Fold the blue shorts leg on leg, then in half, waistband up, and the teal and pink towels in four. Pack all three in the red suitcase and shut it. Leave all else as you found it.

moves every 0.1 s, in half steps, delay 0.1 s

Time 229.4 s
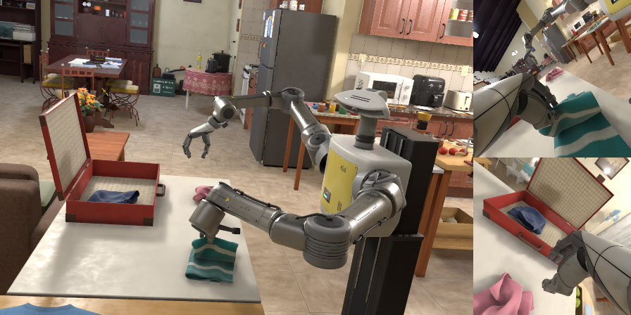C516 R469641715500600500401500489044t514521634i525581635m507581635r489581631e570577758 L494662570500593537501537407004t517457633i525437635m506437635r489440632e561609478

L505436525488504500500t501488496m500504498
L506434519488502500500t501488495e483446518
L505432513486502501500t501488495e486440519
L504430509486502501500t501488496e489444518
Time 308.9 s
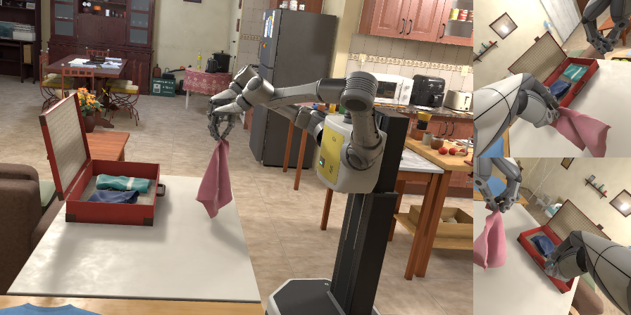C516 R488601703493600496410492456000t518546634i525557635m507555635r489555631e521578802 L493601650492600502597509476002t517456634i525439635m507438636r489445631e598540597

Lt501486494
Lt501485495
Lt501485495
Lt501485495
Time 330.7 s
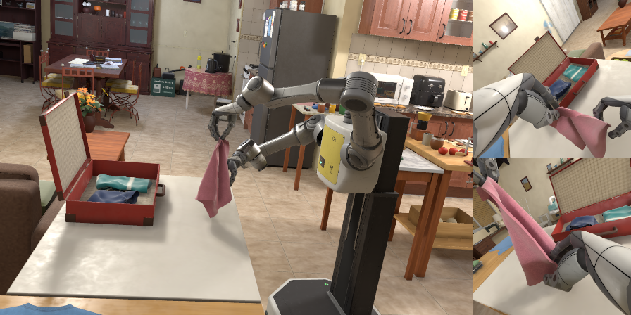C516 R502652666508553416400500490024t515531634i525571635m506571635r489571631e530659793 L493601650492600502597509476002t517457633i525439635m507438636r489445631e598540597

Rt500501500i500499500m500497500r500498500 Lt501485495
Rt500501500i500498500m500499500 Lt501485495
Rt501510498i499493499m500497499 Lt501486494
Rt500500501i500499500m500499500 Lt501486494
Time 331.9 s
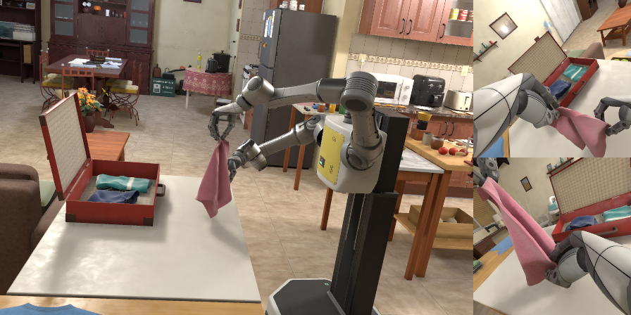C516 R502652666508553416400500490006t517541633i524563634m506564634r489564631e530659793 L493601650492600502597509476002t517456633i525439635m507438636r489445631e598540597

Rt500499500i501500500m500500501r500499500 Lt501485495
Rt500498501i500498501m500497500r500498500 Lt501485495
Rt499501500i499500500m500499500r500498500 Lt501486494
Rt501512496i499494498m500496498r500496500 Lt501486494
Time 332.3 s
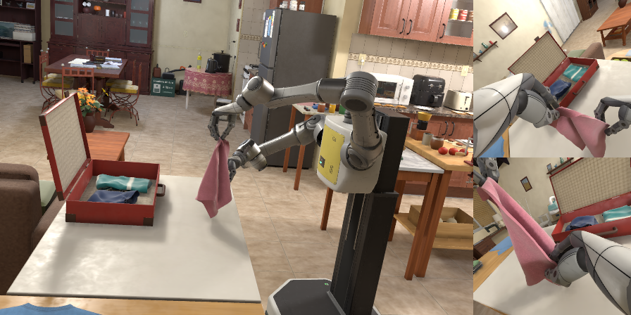C516 R502652666508553416400500490007t517541634i525563635m506563635r489563631e530659793 L493601650492600502597509476002t517456634i525439635m507438636r489445631e598540597

Rt502520493i499490496m500495498 Lt501486494
Rt501517493m500495498 Lt501485495
Rt501516494 Lt501485495
Rt501515493r500499500 Lt501485495
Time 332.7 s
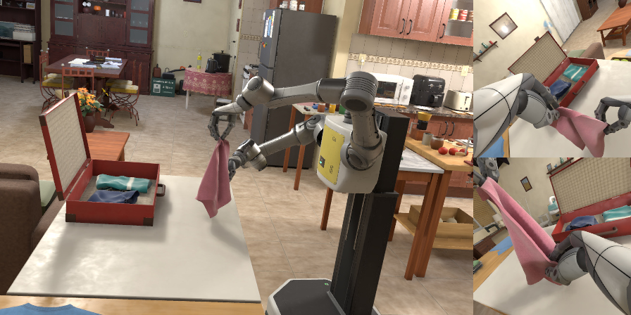C516 R502652666508553416400500490000t518546633i525561635m507561634r489559631e530659793 L493601650492600502597509476002t517456633i525439635m507438636r489445631e598540597

Rt501516493 Lt501486494
Rt501516493 Lt501486494
Rt501515493 Lt501486494
Rt501515493 Lt501485494
Rt501515493 Lt501485495
Rt501516494 Lt501485495
Rt501516494 Lt501485495
Rt501516494 Lt501486494
Rt501516493i498490496m500495498r500499500 Lt501486494
Rt501516493i498489496 Lt501485494
R500496510502500500500t501516493 Lt502482493i498512496m499508497
R496490521506500501500t501516493 L502500502t502481493
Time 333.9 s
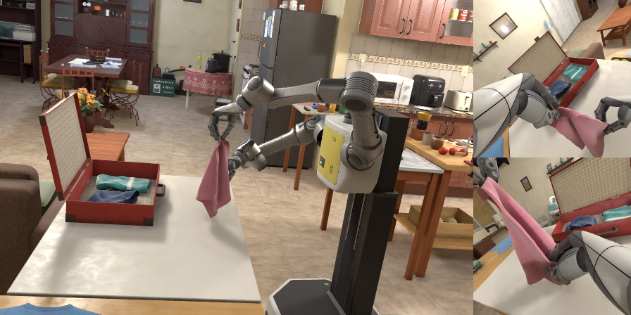C516 R502652666508553416401500490000t518546633i525561635m507561635r489557631e530659793 L493601650492600502597509476002t517456633i525439635m507438636r489445631e598540597

R493480536511498502500t501516493e482456530 L502502502500498500500t502481493
R491474545515498503500t501516493e477440539 L502504500t502481492i498512495
R490470549517498505500t501516493 L502504500500498500500t502481492i498513495m500508496
R489466547519496504500t501516493 L504504499500496500500t502481492r500501500
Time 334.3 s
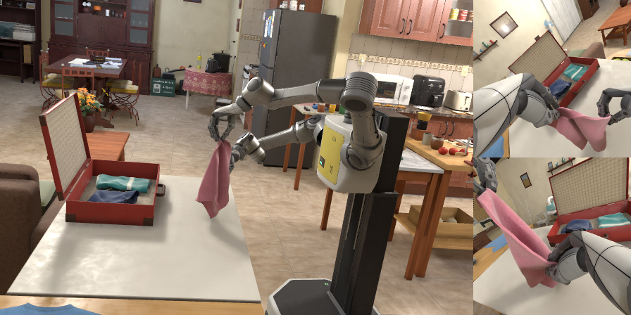C516 R500648674508560421401499489000t518546633i525561635m507561635r489557631e527651799 L493602650492600502597509477001t517456634i525440636m506438636r489445631e598540597

R489464545521496504500t501516493 L504504499t502481492
R488460543521496504500t501516493 L504504497500496500500t502481492
R486460542521496504500t501516493 L504504497t502481492
R486456540522496506500t501516493 L502504498502496500500t502481492
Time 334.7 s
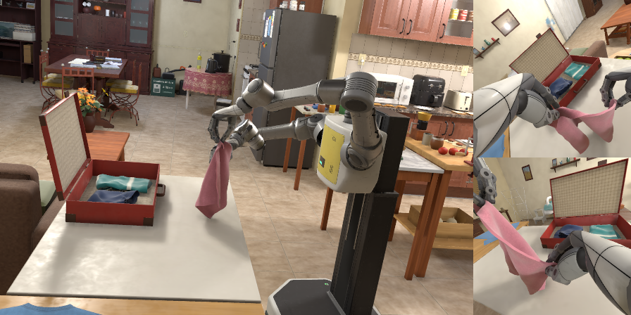C516 R498642683508570429401498487000t518546633i525561635m507561635r489557631e523637806 L493603649492600502597508479001t517456634i525440636m507439636r489446631e598540597

R487454537522496506500t501516493 L501504496t502481492
R487452535522494506500t501516493e491418516 L503504493504496499500t502481492
R486450529524494507500t501516493 L503504493504496501500t502481492
R487448525524496507500t501516493 L503506495506496501500t502481492
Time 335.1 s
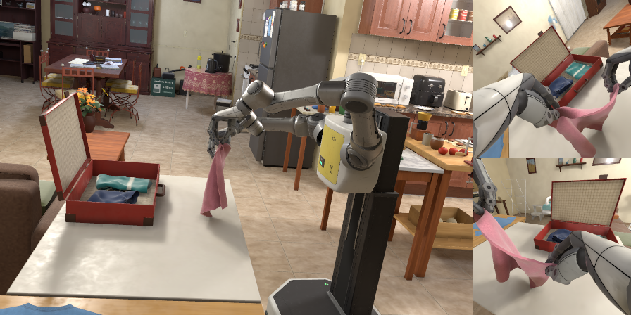C516 R494632692507582443402496482000t518546633i525561635m507561635r489557631e521621811 L493604648492600504598508482001t517456634i525440636m507439636r489446631e598541596

R489444518524496507500t501516493 L503506493506496499500t502481492
R489442515526494509500t501516493 L503506493504496499500t502481492
R490442512526494509500t501516493 L503506495504496499500t502481492
R492442510524496509500t501516493 L505506495504496499500t502481492
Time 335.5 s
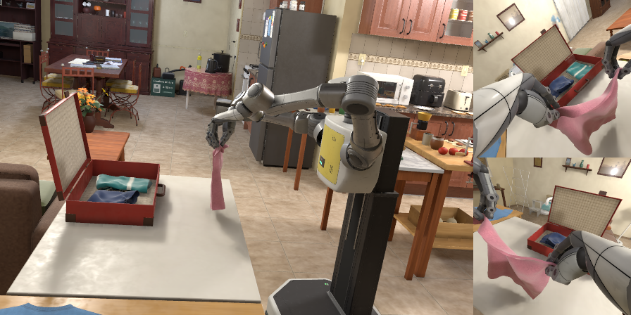C516 R491621697504591459403494478000t518546633i525561635m507561635r489557631e519605810 L493606647492599508599509486001t517456634i525440636m507439636r489446631e599542595

R495444505522496510500t501516493 L503506495504496499500t502481492
R496452503518496509500t501516493 L504504497504496499500t502481492
R498462502513498505500t501516493 L504502497t502481492
R498472502511498504500t501516493 L502502500502498502500t502481492
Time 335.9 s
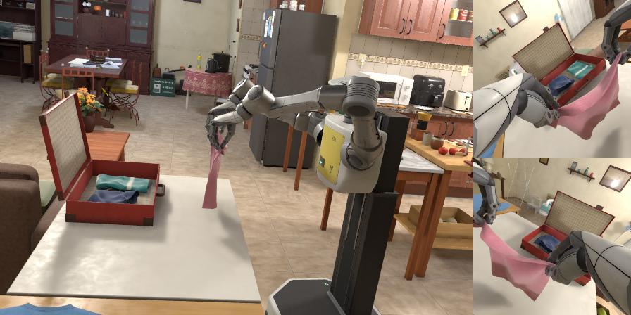C516 R489611698499596473404492474000t518546633i525561635m507561635r489557631e519592805 L494608646493599510599508489001t517456634i525440636m507439636r489446631e599543594

R500482500t501516493 Lt502481492
R502492500502500502500t501516493 Lt502481492
Rt501516493 Lt502481492
Rt501516493 Lt502481492
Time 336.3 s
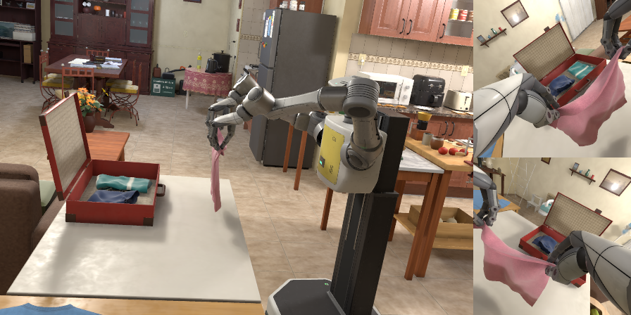C516 R489608698498597478404492473000t518546633i525561635m507561635r489557631e519588803 L494608646492599511599509489001t517456634i525440636m507439636r489446631e600544593

Rt501516493 Lt502481492
Rt501516493 Lt502481492
Rt501516493 Lt502481492
Rt501516493 Lt502481492
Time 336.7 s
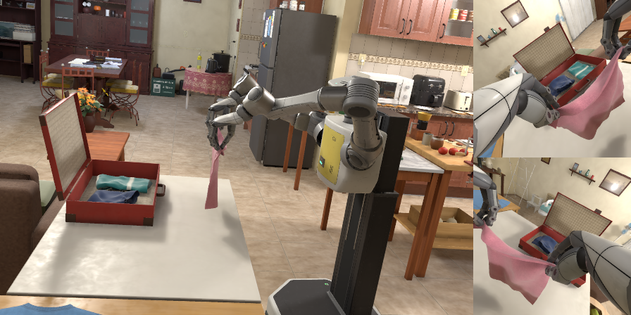C516 R489608698498597477404491473000t518546633i525561635m507561635r489557631e519588803 L494608646492599511599509489001t517456634i525440636m507439636r489446631e600544593

Rt501516493 Lt502481492
Rt501516493 Lt502481492
Rt501516493 Lt502481492
Rt501516493 L503498504t502481492
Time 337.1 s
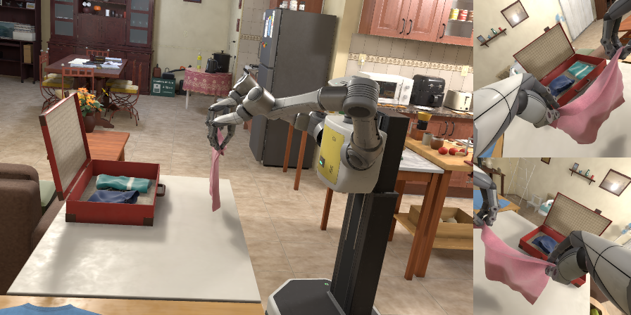C516 R489608698498597477404491473000t518546633i525561635m507561635r489557631e519588803 L494608646492599511599509489001t517456634i525440636m507439636r489446631e600544593

Rt501516493 Lt502481492
Rt501516493 L503498504t502481492
Rt501516493 Lt502481492
Rt501516493 Lt502481492
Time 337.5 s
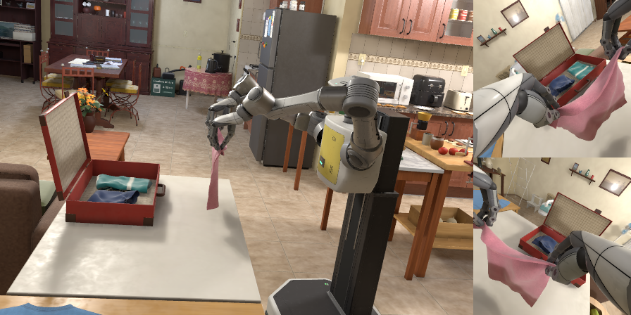C516 R489608698498597477404491473000t518546633i525561635m507561635r489557631e519588803 L494608646492599511599509489001t517456634i525440636m507439636r489446631e600544593

Rt501516493 Lt502481492
Rt501516493 Lt502481492
Rt501516493 Lt502481492
Rt501516493 Lt502481492
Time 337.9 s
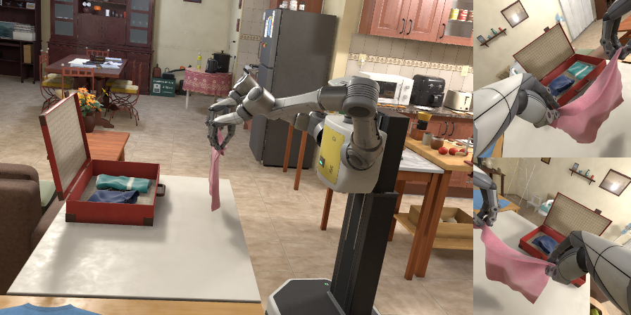C516 R489608698498597477404491473000t518546633i525561635m507561635r489557631e519588803 L494608646492599511599509489001t517456634i525440636m507439636r489446631e600544593

Rt501516493 Lt502481492
Rt501516493 Lt502481492
Rt501516493 Lt502481492
Rt501516493 Lt502481492
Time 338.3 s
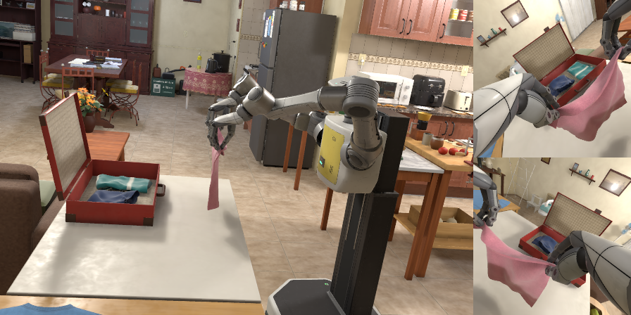C516 R489608698498597477404491473000t518546633i525561635m507561635r489557631e519588803 L494608646492599511599509489001t517456634i525440636m507439636r489446631e600544593

Rt501516493 Lt502481492
Rt501516493 Lt502481492
Rt501516493 Lt502481492
Rt501516493 Lt502481492
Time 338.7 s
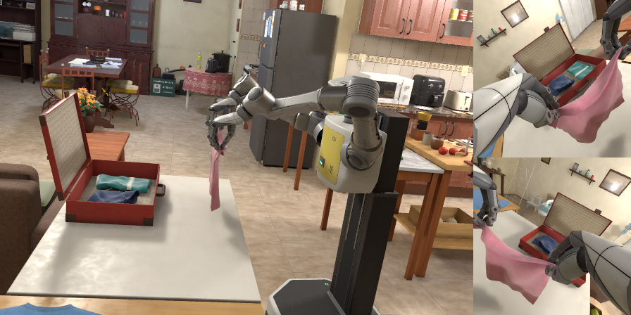C516 R489608698498597477404491473000t518546633i525561635m507561635r489557631e519588803 L494608646492599511599509489001t517456634i525440636m507439636r489446631e600544593

Rt501516493 Lt502481492
Rt501516493 Lt502481492
Rt501516493 Lt502481492
Rt501516493 Lt502481492
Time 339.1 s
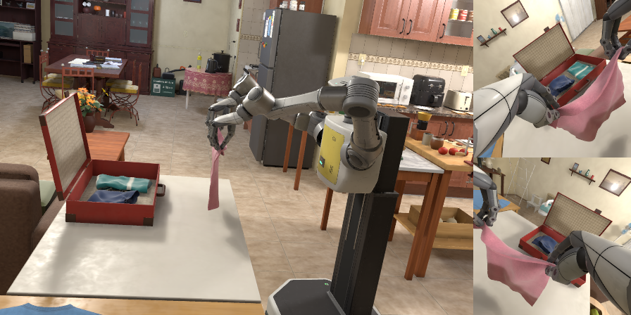C516 R489608698498597477404491473000t518546633i525561635m507561635r489557631e519588803 L494608646492599511599509489001t517456634i525440636m507439636r489446631e600544593

Rt501516493 Lt502481492
Rt501516493 Lt502481492
Rt501516493 Lt502481492
Rt501516493 Lt502481492
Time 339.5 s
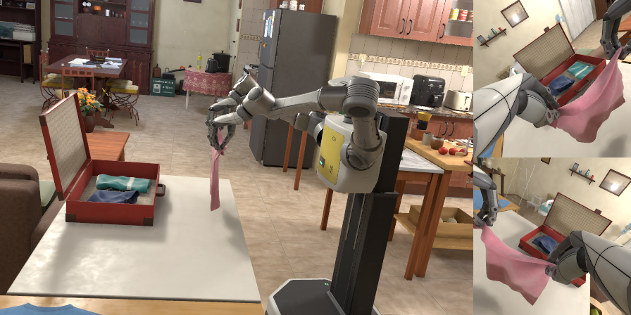C516 R489608698498597477404491473000t518546633i525561635m507561635r489557631e519588803 L494608646492599511599509489001t517456634i525440636m507439636r489446631e600544593

Rt501516493 Lt502481492
Rt501516493 Lt502481492
Rt501516493 Lt502481492
R496498503t501516493 L496498501t502481492
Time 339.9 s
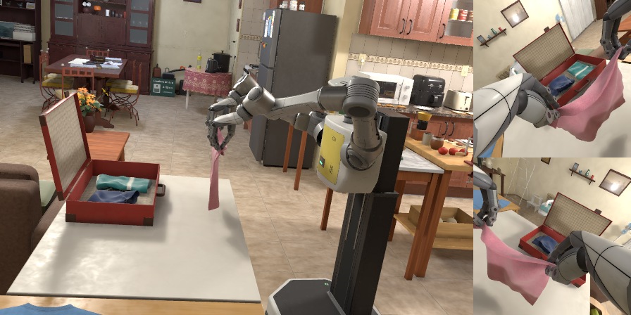C516 R489608698498597477404491473000t518546633i525561635m507561635r489557631e519588803 L494608646492599511599509489001t517456634i525440636m507439636r489446631e600544593

R488500500502502500500t501516493 L488498500498498500500t502481492
R478502500504504499500t501516493e498494488 L479500498498494498500t502481492
R469502498504504501500t501516493 L471502496498492498500t502481492
R467504499504504501500t501516493 L467506497498492498500t502480492
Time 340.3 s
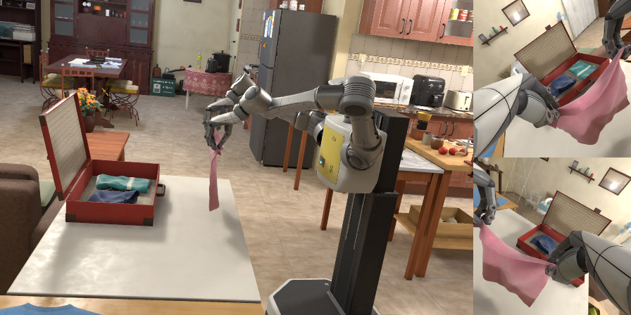C516 R485608698498598479404492475000t518546633i525561635m507561635r489557631e519588802 L490608645493599510599508492001t517457634i525440636m507439636r489446631e597544595

R467508499504504499500t501516493 L467508497496492499500t502480492e463496528
R465508499504504499500t501516493 L467508497496494499500t502481492
R467510499504504499500t501516493 L467508497498496498500t502481492
R469512498t501516493 L469512496500496498500t502480492
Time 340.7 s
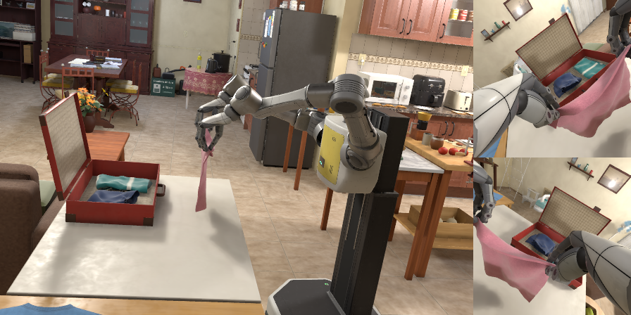C516 R477610698498598483403494477000t518546633i525561635m507561635r489557631e518588798 L482610644494600508600506497001t517457634i526440636m507438636r489446631e591543600

R469514498502500498500t501516493 L469514496500498498500t502480492
R469516498t501516493 L469516498497500496500t502480492
R471518500502500498500t501516493 L471518498499500496500t502480492
R473522499501502496500t501516493 L473522499499500496500t502480492
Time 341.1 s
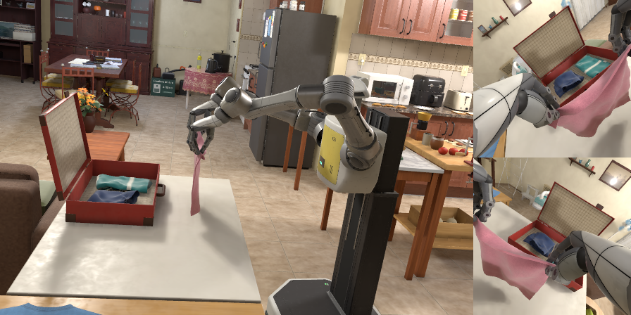C516 R470614697500599484403496477000t518546633i525561635m507561635r489557631e517590795 L475614643497600507600503498001t517457634i526440636m507438636r489446631e584545603

R477526499499502494500t501516493 L477524499499500496500t502480492
R490528500499500494500t501516493 L490526500499500496500t502480492e473510516
R509526502501500496500t501516493 L509526502501498494500t502480492
R523522503501500496500t501516493 L524522505t502480492
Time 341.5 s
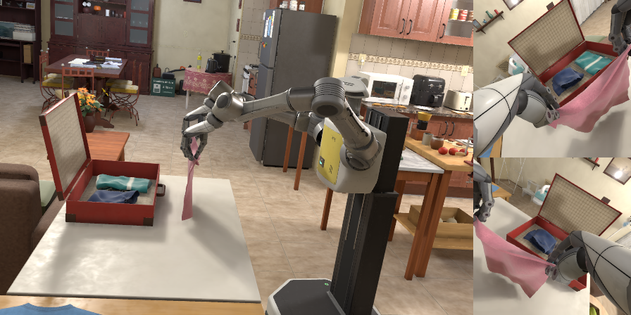C516 R466620697505599485402501478000t518546633i525561635m507561635r489557631e516593793 L471620643501600507600499498001t517457634i526440636m507439636r489446631e578548605

R531518504501500496500t501516493 L533520503499500496500t502480492
R533518503501500496500t501516493e502502510 L533518503499500496500t502480492
R533518503501500496500t501516493e502502508 L533518503499500494500t502480492
R532518506501500496500t501516493 L531520504t502480492
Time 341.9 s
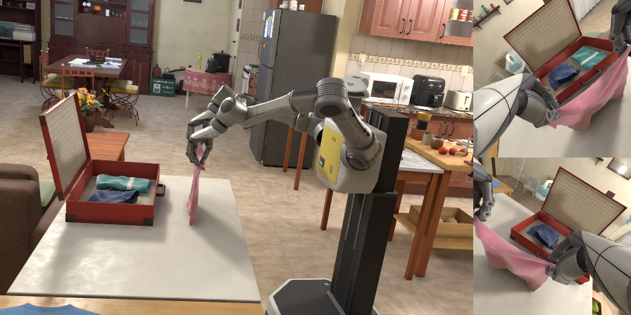C516 R472625697507599485402504478000t518546633i525561635m507561635r489557631e516594795 L478625644504600507600496498001t517457634i526440636m507439636r489446631e579547604

R532520506501500496500t501516493 L531520504501500496500t502480492
R531520504t501516493 L532520506501500496500t502480492
R531522504501500496500t501516493 L534520505t502480492
R531522504t501516493 L531520504499500496500t502480492
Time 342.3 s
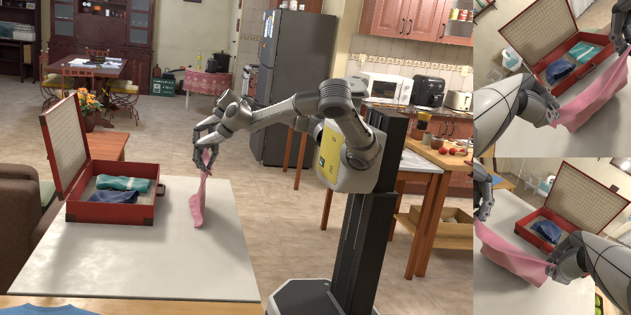C516 R479630698510599486403506478000t518546633i525561635m507561635r489557631e516596797 L484630644507600507600493498001t517457634i525440636m507439636r489446631e582548602

R531520504t501516493 L531522504t502480492e500518482
R529520504502500498500t501516493 L531522504499500496500t502480492e501524477
R529522504501500496500t501516493 L531522504t502480492e503518483
R531524504501498496500t501516493 L529524504501502496500t502480492e502510491
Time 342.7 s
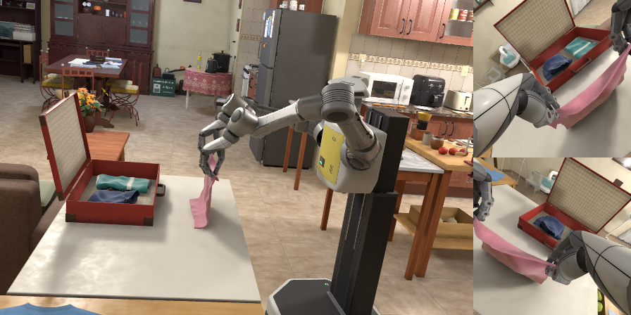C516 R485635699512598487403509479000t518546633i525561635m507561635r489557631e516598799 L491634645509599506600491498001t517457634i525440636m507439636r489446631e584550598

R529522504501500496500t501516493 L529524504t502480492
R529522504501500496500t501516493 L529524504501500496500t502480492
R529524504501500496500t501516493 L529522504t502480492
R527526505501500496500t501516493 L529524504499500496500t502480492
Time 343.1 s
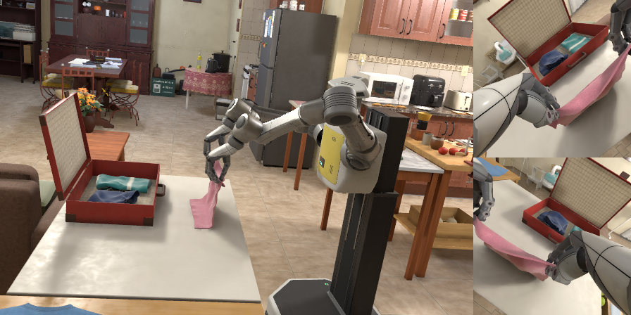C516 R491640699514598487403511478000t518546633i525561635m507561635r489557631e516601800 L497640645512599507599488498001t517457634i525440636m507439636r489446631e585552595

R527524503501500496500t501516493 L527524505499500496500t502480492
R527524503501500496500t501516493 L527524505499500496500t502480492
R527526505501498496500t501516493 L527526505501500494500t502480492
R527526505501500496500t501516493 L527526505t502480492
